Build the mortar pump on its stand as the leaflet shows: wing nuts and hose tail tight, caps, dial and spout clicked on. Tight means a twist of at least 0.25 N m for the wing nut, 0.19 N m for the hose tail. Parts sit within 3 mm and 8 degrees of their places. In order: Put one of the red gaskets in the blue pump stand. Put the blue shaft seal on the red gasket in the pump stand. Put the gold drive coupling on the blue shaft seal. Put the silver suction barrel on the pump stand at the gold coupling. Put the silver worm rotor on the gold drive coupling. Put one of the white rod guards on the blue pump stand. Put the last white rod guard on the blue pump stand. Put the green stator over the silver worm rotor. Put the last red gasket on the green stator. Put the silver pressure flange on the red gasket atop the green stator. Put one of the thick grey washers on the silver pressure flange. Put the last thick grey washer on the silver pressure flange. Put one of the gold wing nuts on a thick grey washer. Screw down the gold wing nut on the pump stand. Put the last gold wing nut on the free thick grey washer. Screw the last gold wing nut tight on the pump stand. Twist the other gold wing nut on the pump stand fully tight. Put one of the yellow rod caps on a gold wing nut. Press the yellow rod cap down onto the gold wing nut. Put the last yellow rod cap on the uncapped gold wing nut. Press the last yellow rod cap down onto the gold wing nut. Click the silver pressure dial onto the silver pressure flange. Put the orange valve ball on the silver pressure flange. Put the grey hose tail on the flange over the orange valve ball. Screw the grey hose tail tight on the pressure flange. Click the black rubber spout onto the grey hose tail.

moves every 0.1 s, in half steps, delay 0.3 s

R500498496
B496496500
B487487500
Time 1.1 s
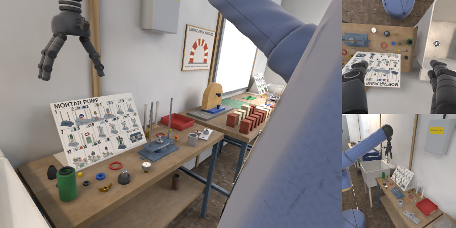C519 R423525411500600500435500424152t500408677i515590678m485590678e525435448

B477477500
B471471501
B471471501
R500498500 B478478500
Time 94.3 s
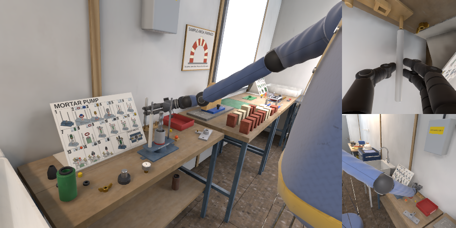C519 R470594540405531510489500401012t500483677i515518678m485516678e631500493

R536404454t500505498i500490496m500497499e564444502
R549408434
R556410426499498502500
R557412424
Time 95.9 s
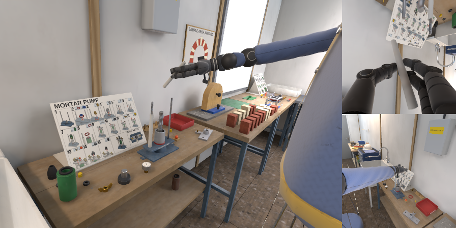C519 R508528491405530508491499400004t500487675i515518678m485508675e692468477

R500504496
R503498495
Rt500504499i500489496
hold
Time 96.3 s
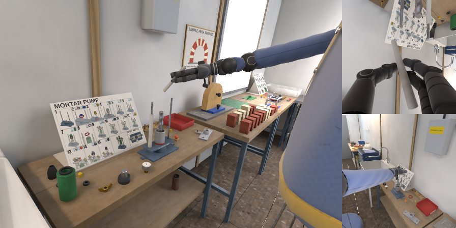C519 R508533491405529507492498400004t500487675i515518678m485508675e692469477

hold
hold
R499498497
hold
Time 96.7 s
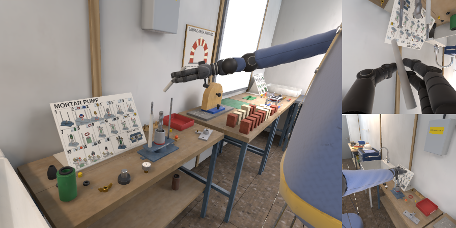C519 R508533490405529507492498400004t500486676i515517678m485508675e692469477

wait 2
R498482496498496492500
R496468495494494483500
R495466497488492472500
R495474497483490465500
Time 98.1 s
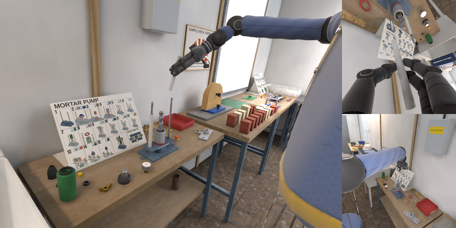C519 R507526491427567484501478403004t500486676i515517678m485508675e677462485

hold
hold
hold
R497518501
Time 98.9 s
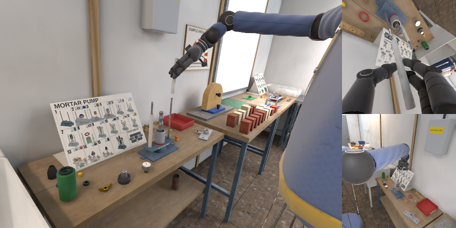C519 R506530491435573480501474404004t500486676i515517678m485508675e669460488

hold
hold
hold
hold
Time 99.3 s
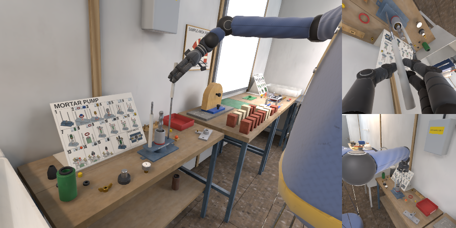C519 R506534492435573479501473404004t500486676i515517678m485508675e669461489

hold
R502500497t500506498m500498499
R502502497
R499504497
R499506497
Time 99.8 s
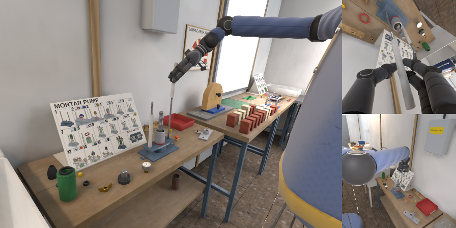C519 R506534492435573479501473404004t500486676i515517678m485508675e669461489

R500508496
R502506497
R501504498
R499506497
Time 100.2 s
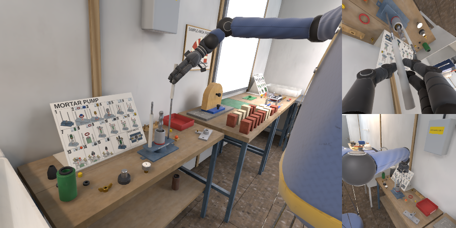C519 R506536492435573479501473404003t500486676i515517678m485507675e669462489

hold
R500500496
hold
hold
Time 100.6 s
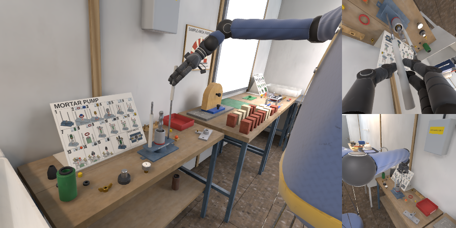C519 R506538492435573479501473404003t500486676i515517678m485507675e669462489

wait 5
R498508495503500495500
R495522493505500491500
R494540494505500496500
R498556496e494514503
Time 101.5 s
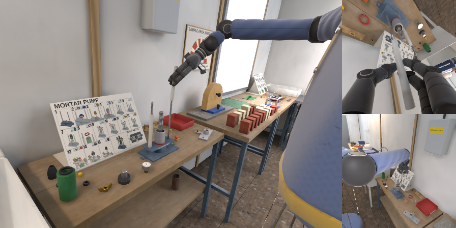C519 R506539492435573479501473404003t500486676i515517678m485507675e669463489

R502566497501502503500e500516500
R502568497500502504500
R502570497500502504500
R502570497
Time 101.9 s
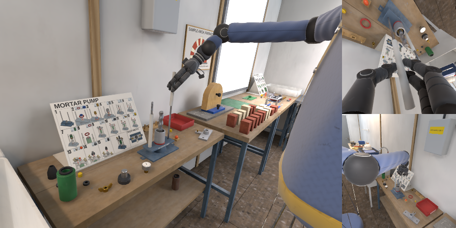C519 R506548491438576481500476403003t500486676i515517678m485507675e666464490

R502570497501502503500
R500570496
R500570496501500503500e490524501
R502570497e484518505
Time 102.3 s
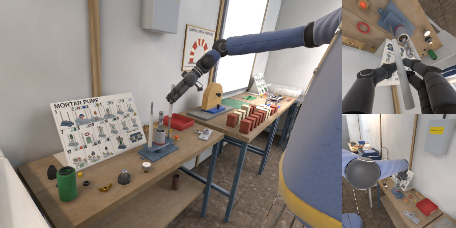C519 R506563491436574481500475403003t500486676i515517678m485507675e665469490

R501568498
R499566497t500505498i500491496
R502552497t500504499i500492497m500501501
R503536495
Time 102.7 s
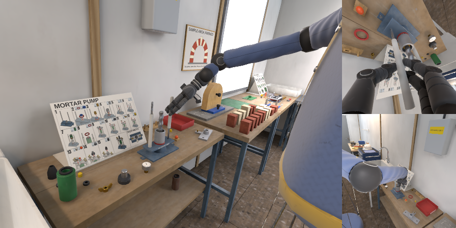C519 R506579491435574481500475403003t500486676i515517678m485507675e662473491

R499520497
R499512497m500499499
hold
R501498498
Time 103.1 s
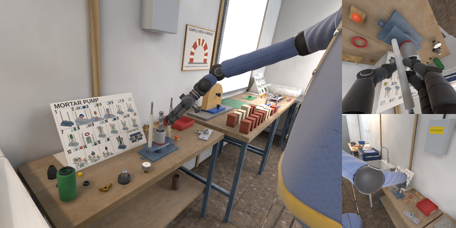C519 R506591491435574481500475403004t500485676i515517677m485508676e659478491

hold
hold
Rt500504499i500494498
Rt500501499i500498499
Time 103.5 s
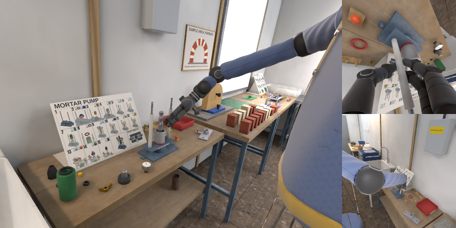C519 R506593491435574482500476403004t500485676i515517677m485507675e658479492

Rt500499500i500501500m500501500
Rt500498500i500502500m500502500
Rt500497500i500503500m500504500
Rt500496500i500504500m500505500
Rt500490500i500509500m500513502
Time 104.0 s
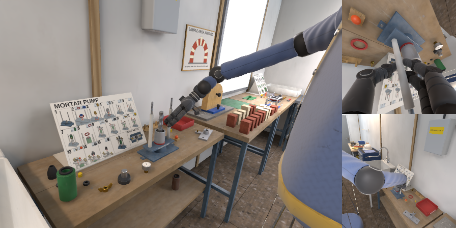C519 R506593491435574482500476403006t500484676i515518678m485508675e658479492

Ri500506500m500513502
Ri500503500m500510502
Rm500506501
Rm500503501
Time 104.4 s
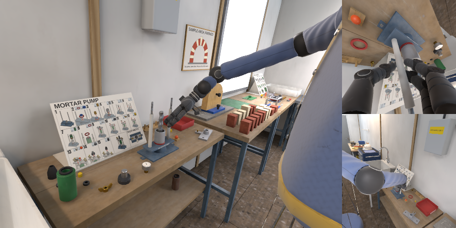C519 R506593491435574482500476403017t500479677i515523678m485514676e658479492

hold
hold
R516494495502500492500t500498500i500502500m500502500
R532492493505500482500
R545482489509500473500m500502500
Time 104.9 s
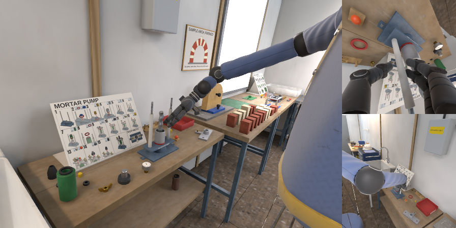C519 R506593491435574482500476403030t500473677i515526678m485525678e658479492

R550476478511498469500
R546478443513494473500e491476504
R539490403513488477500e485482505
R531496380514484480500e474490508
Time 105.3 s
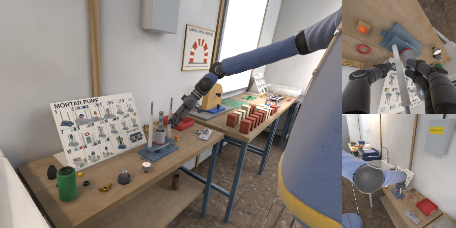C519 R512592490443581484497479402033t500471677i515528678m485527678e659476492

R526498374514482480500
R509500374512482479500
R488498376510482478500
R462498384509484480500
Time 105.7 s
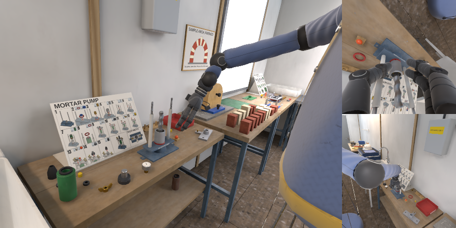C519 R521590473458590490501489401034t500471677i515528678m485527678e657472492

R443498394507486483500
R426500407505488487500
R415498422506490490500
R407498429505492491500e337500488
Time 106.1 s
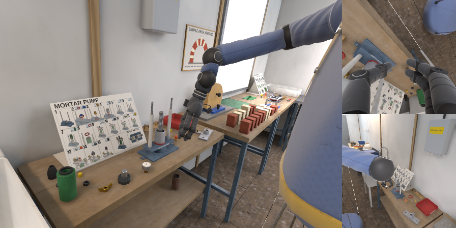C519 R520590448472596493513497401034t500471677i515528678m485527678e636473497

R400496434503492490500
R392496434502492492500
R391498436504494493500
R391498436504494493500e353500451
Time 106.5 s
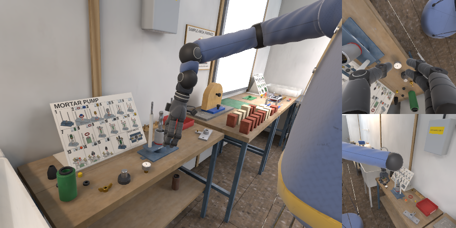C519 R502591431480598495520499402034t500471677i515528678m485527678e600474497

R393498437504492493500e364492448
R391496436503492495500
R391496436504494493500
R391496436504494493500
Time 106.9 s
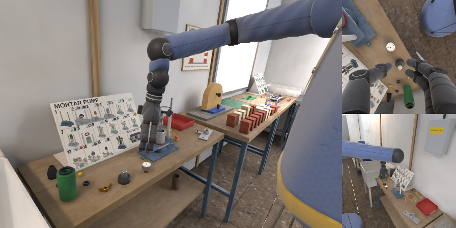C519 R478591418487599496525500403034t500471677i515528678m485527678e567474489

R391498436503494495500
R391498436503492495500e390496414
R391498436503492495500
R397496439505494496500e399482403
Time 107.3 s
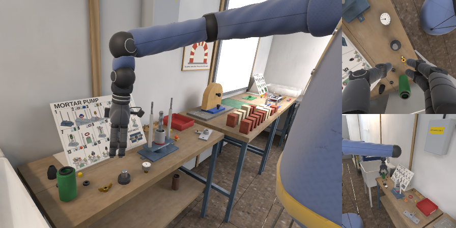C519 R455591405493600498530500405034t500471677i515528678m485527678e538474474

R409498446505494496500e405458400
R431504459504496498500e431458419
R460514477e460488452
R487518490500498500500
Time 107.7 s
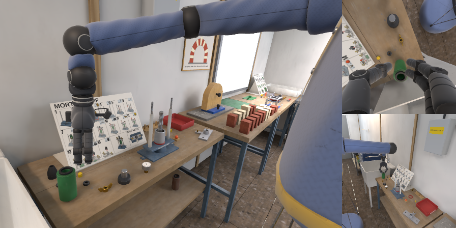C519 R431591392498600499535500406034t500471677i515528678m485527678e515472454

R496504500
hold
hold
Rt500499500i500501500m500501500
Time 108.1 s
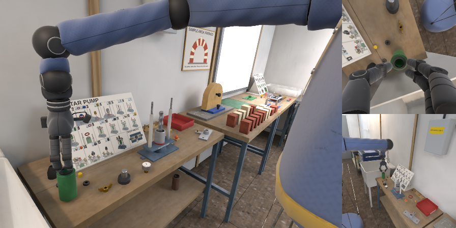C519 R421593386500600500537500407034t500471677i515528678m485527678e504467442

R500502496t500490500i500509500m500510500
R502506497t500486500i500514500m500514500
R501510498
R501510498i500506500
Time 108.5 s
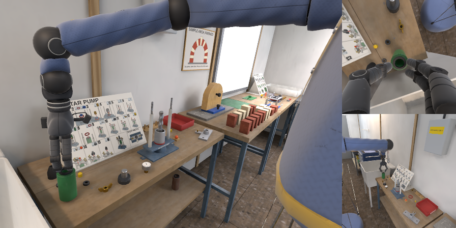C519 R421594387500600500538500407034t500471677i515528678m485528678e504467442

R502510497
R502512497
R501522498
R501532498
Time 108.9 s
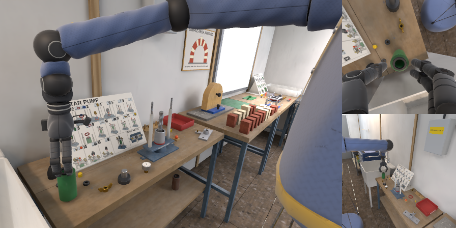C519 R421596387500600500538500407060t500458677i515541678m485540678e504469442

R501530498
R499518497
R499508497
hold
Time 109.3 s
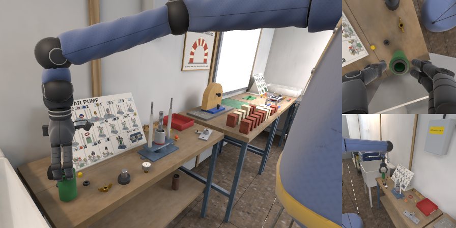C519 R421601387500600500538500407062t500457677i515541678m485541678e504472441

hold
hold
hold
hold
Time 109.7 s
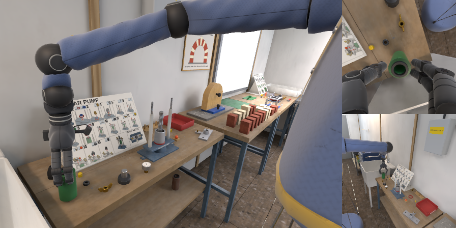C519 R421604387500600500538500407062t500457677i515541678m485541678e504474441

R501500498
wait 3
Rt500505500i500495500m500495500
hold
Rt500505500i500495500m500495500
Rt500505500i500495500m500495500
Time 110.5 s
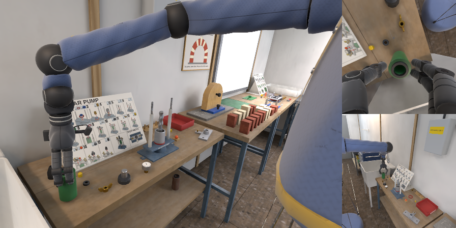C519 R421604387500600500538500407062t500457677i515541678m485541678e504475441

Rt500505500i500495500m500495500
Rt500505500i500495500m500501500
Rt500507498i500496499m500495499
R501498498t500514496i500490498m500489498
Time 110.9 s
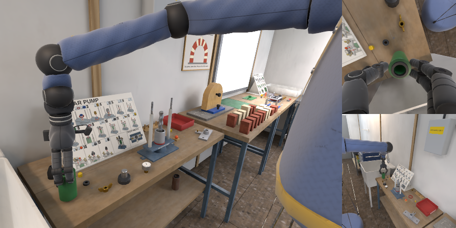C519 R421604387500600500538500407050t500463677i515536678m485536678e504475441

Rt500520494i500485496m500484496
hold
Rt500520494i500484496m500483496
Rm500484496
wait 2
R503474499
R505450503
R519424520
R536408541502498501500
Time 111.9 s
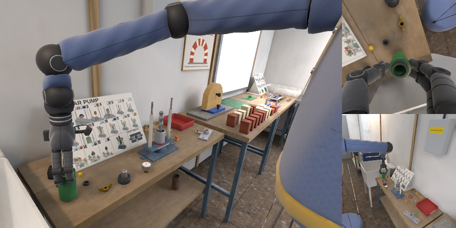C519 R421604387500600500538500407045t500466676i515533678m485534678e504475441

R553406565500496500500
R561412574498494499500
R566416581499494497500e572434571
R567416580501494498500e575434566
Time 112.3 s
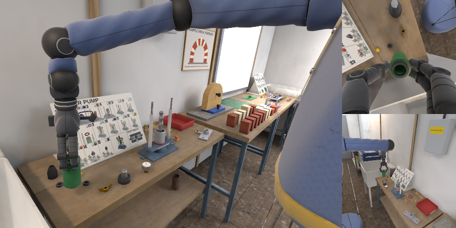C519 R426591392499600501538501408045t500466676i515533678m485534678e509466448

R566414579501494498500e577440560
R566414579499494497500e582444558
R567414580499496497500e583444552
R567416580501496498500e589450550
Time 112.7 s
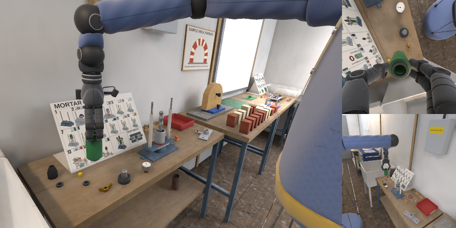C519 R438576407499600500542501409045t500466676i515533678m485534678e525452464

R566416579501494498500e588450543
R566414579499494497500e590452540
R566414579499494497500e590454535
R566414579501494498500e592456532
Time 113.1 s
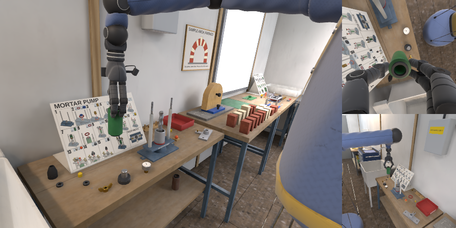C519 R452558424499600500545501411045t500466676i515533678m485534678e545440476

R566416579501494498500e594454526
R566414579e592456520
R566414579501496498500e591462517
R566416579501494498500e586470514
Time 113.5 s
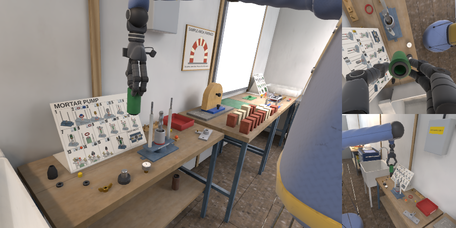C519 R468539444499600501550501413045t500466676i515533678m485534678e565429485

R570426583501494498500e589478514
R568450582501494498500e585478509
R556510567e560470500
R537570544501496498500e525470493
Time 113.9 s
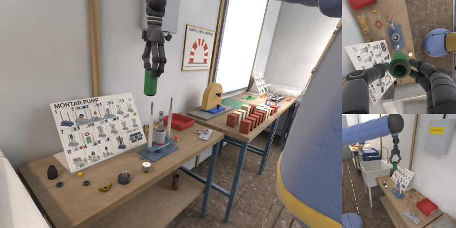C519 R483522461499600500553501415045t500466676i515533678m485534678e587421489

R516600521e497502501
R504600505e487538511
R501580498e489542512
R502554497e492532509
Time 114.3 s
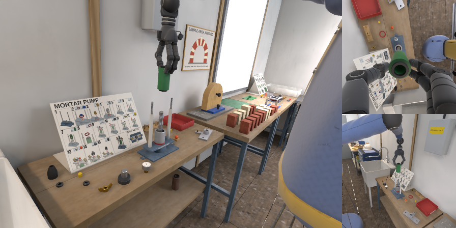C519 R495525476500600500556500417045t500466676i515533678m485534678e599415489

R502526497e496524507
R503510495e498516503
R500502496e499508502
Re499504502
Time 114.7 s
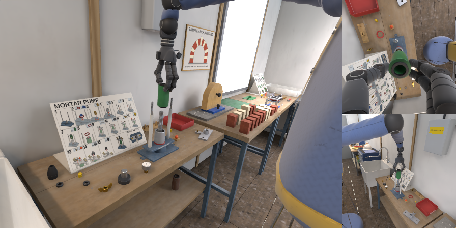C519 R496544477500600500557500418045t500466676i515533678m485534678e597421491

hold
hold
hold
hold
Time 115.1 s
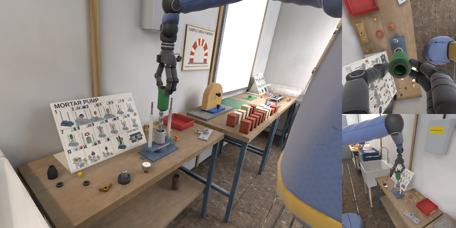C519 R496546477500600501557501418045t500466676i515533678m485534678e597423491

R500492496
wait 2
R496498500498500499500
R493502501497500498500
R494508499
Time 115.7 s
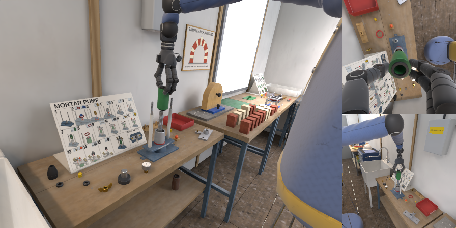C519 R496546477500600501557501418045t500466676i515533678m485534678e596423491

R499514497
R502526497
R500536496
R500548496
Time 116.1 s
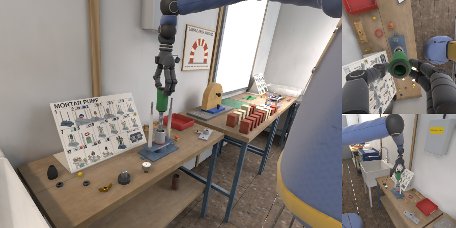C519 R495548478501600499557499418045t500466676i515533678m485534678e595424491

R499556497e485536505
R499560497e485536505
R502556497e490536506
R503546495e493532505
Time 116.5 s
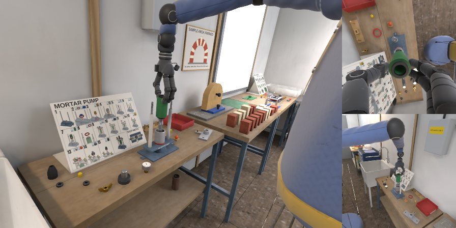C519 R495558477501600499557499418045t500466676i515533678m485534678e593429492

R502532497e495526504
R499514497e498516503
Re499508502
hold
